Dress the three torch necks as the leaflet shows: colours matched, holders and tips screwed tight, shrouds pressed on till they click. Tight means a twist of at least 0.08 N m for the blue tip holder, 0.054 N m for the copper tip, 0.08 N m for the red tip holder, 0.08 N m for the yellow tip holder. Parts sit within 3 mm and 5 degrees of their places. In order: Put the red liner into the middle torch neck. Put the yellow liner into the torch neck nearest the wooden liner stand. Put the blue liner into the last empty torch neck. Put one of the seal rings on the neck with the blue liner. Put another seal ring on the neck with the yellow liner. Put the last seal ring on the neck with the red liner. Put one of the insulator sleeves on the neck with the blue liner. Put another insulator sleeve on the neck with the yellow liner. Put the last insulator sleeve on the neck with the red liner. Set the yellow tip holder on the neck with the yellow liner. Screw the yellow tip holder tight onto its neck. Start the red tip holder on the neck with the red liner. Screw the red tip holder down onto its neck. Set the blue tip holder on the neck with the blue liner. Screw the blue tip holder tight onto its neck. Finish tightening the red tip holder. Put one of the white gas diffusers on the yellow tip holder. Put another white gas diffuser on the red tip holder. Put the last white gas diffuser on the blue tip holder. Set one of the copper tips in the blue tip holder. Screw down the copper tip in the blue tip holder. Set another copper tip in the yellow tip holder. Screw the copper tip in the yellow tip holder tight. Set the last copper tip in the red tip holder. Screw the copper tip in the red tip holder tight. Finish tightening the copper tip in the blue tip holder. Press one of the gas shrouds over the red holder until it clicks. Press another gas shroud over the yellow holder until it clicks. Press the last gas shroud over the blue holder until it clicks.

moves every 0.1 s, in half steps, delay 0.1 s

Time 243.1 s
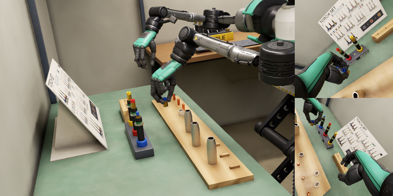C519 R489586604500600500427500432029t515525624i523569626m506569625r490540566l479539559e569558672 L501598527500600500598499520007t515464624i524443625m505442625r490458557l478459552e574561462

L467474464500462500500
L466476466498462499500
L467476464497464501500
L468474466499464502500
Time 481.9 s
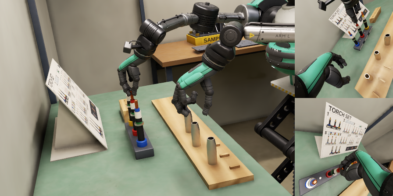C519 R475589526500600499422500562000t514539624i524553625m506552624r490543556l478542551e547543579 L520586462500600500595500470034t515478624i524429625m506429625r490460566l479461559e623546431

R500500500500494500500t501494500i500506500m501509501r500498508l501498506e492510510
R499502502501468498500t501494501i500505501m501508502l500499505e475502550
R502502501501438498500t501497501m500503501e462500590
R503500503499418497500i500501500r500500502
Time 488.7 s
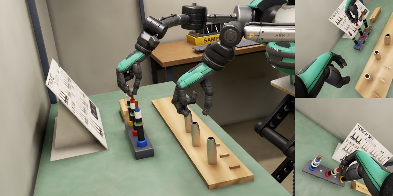C519 R475589527500600500400500499000t515539624i524553625m506553625r491541557l478541552e539544603 L520586462500600500595500470034t515478624i524429625m506429625r490460566l479461559e623546431

R499500497500588500500t502513495r500501499
R498500499503574499500t502512496
R500500500501548498500t502507497i499499498m500499499r500500502l500499501
R502500501501522498500t501499500i500504500m501505501r500499504l501498506
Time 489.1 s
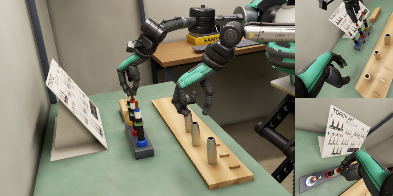C519 R475589526500600500419500558000t514539624i524553625m505553624r490542556l478542551e545546581 L520586462500600500595500470034t515478624i524429625m506429625r490460566l479461559e623546431

R499500502501502498500t501495501i500507501m501507501r500498508l501498505
R499500502500484500500t501494501i500506501m501507501r500499505l501499507
R499500502500456500500t501495500i500505500m500505500
R501500503500430500500i500501500m500501500r500500502l500500502
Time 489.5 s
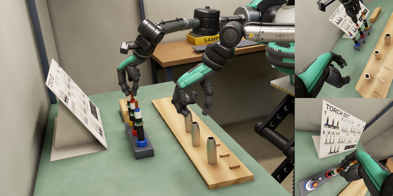C519 R474589526500600500422500562009t515535625i524559626m506559625r490540563l479539557e547546578 L520586462500600500595500470034t515478624i524429625m506429625r490460566l479461559e623546431

R501500503499412497500t500499500r500500502l500500501
R503500503499402497500t500501500r500500502
R503498503498398499500e483512602
R501498503498396499500r500500501
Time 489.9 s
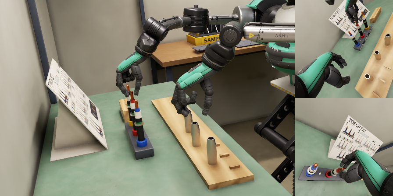C519 R475589527500600501400500509013t515532624i524560626m506560625r490540565l479539559e540546600 L520586462500600500595500470034t515478624i524429625m506429625r490460566l479461559e623546431

R499500502498396499500
R499498502498396499500e498526540
R499500502498396499500
R497498501496398499500i500498500
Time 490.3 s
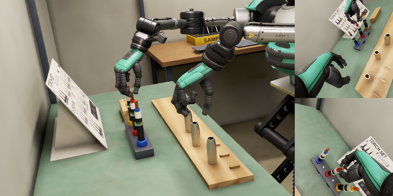C519 R475589527500600502421501439012t515534624i524560626m506560625r490540566l479539559e538551613 L520586462500600500595500470034t515478624i524429625m506429625r490460566l479461559e623546431

R498502499496408499500t500504500i500494500m500495500
R498500499498420499500
R498500499500428500500t500504500i500493499m500495500
R500500500498446499500t500504500i500498499m500495500
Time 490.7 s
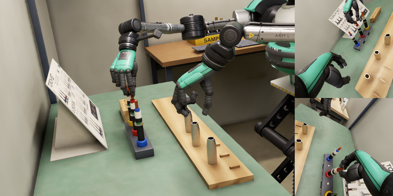C519 R474589527500600501475501403006t515536624i524557626m506557625r490540566l479539559e538555606 L520586462500600500595500470034t515478624i524429625m506429625r490460566l479461559e623546431

Rt499504500m500495500
R501498503500494500500t500504499i499496499m500499499
Rt501509496i498494498m500497497r500500497l500500498
R500500500t501509496i498493498
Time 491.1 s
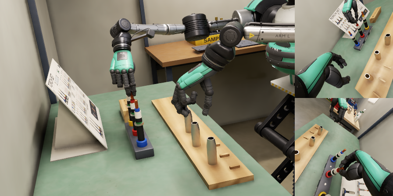C519 R474589527500600500499500400002t515538625i524556626m506554626r490540566l479539559e540554596 L520586462500600500595500470034t515478624i524429625m506429625r490460566l479461559e623546431

R500500500502518501500r500500497l501500497
R500498500502544501500m499496498r500500497
R501498503500564500500r500500497l501501498e492508584
R501500503498576499500t501509497r500500497l500500498
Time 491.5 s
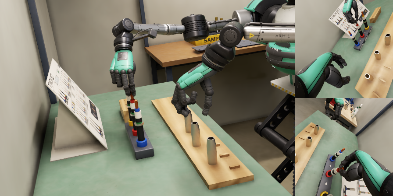C519 R474589527500600501485501401001t515538624i524554626m506554625r490540562l479539557e539555602 L520586462500600500595500470034t515478624i524429625m506429625r490460566l479461559e623546431

R502500501500588500500t501510496i498493497m500496498r500500497l500500498
R501498498500598500500t502512496i498492497m500495498l500500498e502466529
R501500498500602500500r500501497l500501498
R501500498500604500500l500501498
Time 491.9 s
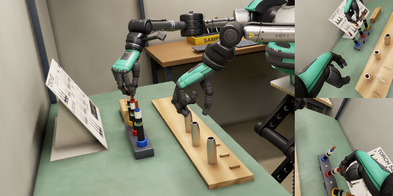C519 R475589527500600501431501428000t514539623i524554625m506553624r490540559l479540554e538552614 L520586462500600500595500470034t515478624i524429625m506429625r490460566l479461559e623546431

R501500498500604500500l500501498
R499500497500604500500r499501499e507476424
R499500497502606501500
R499500497502600501500
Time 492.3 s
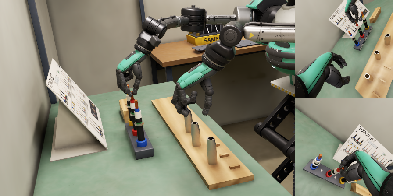C519 R475589527501600500400501494000t514539624i524553625m506553624r490541557l478541552e539546604 L520586462500600500595500470034t515478624i524429625m506429625r490460566l479461559e623546431

R499500497502588501500r500502499l500501499
R499500497501578498500r500501499
R500500500501556498500t502510496i499496498m500498498r500500501l500500501
R500500500500530500500t502502499i500502500m500503500r500499504l500500503
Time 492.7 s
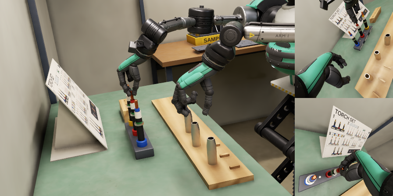C519 R475589526500600500417500555000t514538624i524552625m506552624r490543556l478542551e545546583 L520586462500600500595500470034t515478624i524429625m506429625r490460566l479461559e623546431

R500500500500508500500t501496500i501507500m500507501r500498508l501497506
R500500500500494500500t501495501i501507500m501507501r500499505l501498504
R499500502499468497500t501495501i500507500m501506501l500499503e476488553
R502500501499438497500i499503500m500502500r500500502l500500502
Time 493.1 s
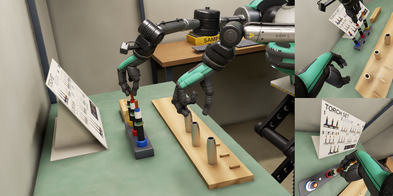C519 R474589526500600500424499564008t514535624i525558625m506558625r490540562l479539556e547547577 L520586462500600500595500470034t515478624i524429625m506429625r490460566l479461559e623546431

R502500505500418500500t501499500
R503500503498406499500r500500502l501500502
R503500503499398497500i500499500r500500502e480506604
R502498501499396497500
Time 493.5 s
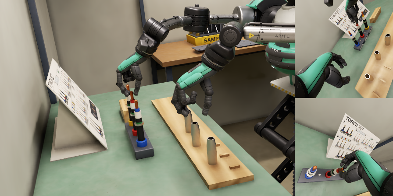C519 R475589527500600501401500516013t515533624i524561625m506561625r490540564l478539558e540546598 L520586462500600500595500470034t515478624i524429625m506429625r490460566l479461559e623546431

R500498500498394499500l500500501
R499500502498394499500e495528552
R499500504498396499500
R497498501496398499500
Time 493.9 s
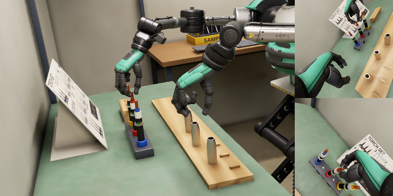C519 R475589527500600502417501445012t515533624i524560625m506561625r490540566l479539559e538549612 L520586462500600500595500470034t515478624i524429625m506429625r490460566l479461559e623546431

R497498501496404499500t500503500i500497500m500497500
R498498499496414499500t500505500i500496500m500496500
R498498499498424499500i500496500m500496500
R500500500498438499500t500504500i500501500m500495500
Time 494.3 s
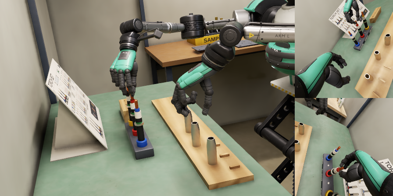C519 R474589527500600501470501404008t515535624i524558625m506558625r490540566l479539560e538555607 L520586462500600500595500470034t515478624i524429625m506429625r490460566l479461559e623546431

R502500501497464501500t500504500m500495500
Rt499499500m500495500
Rt500503499i500498500m500500499
Rt500508497i499495499m500498498r500500499l500500499
